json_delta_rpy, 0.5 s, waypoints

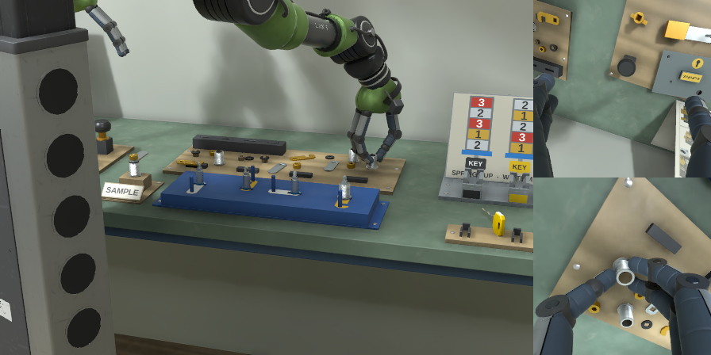R 508 -224 39, -6 3 -100, -90 42 7, 10, tips 0 -13 145, 12 15 146, -12 12 146. L 244 297 215, 8 -12 -99, -57 81 -14, 126, tips 0 75 145, 12 -74 147, -12 -74 147. Base. Camera -737 -1037 552, 70 62 -35, 65 -76 -1

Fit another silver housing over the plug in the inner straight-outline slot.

{"right": {"position": {"x": -113.7, "y": 11.3, "z": 43.3}, "rotation": {"roll": 0.2, "pitch": 0.5, "yaw": 5.2}, "grip": 0.00, "thumb": {"thumb_x": 0.0, "thumb_y": 8.0, "thumb_z": -3.0}, "index": {"index_x": 0.0, "index_y": -6.0, "index_z": -3.0}, "middle": {"middle_x": 0.0, "middle_y": -7.0, "middle_z": -2.0}}, "left": {"position": {"x": -0.8, "y": 0.1, "z": 0.2}}, "base": {"forward": 0.2, "left": 0.0, "turn_left": 0.0}}
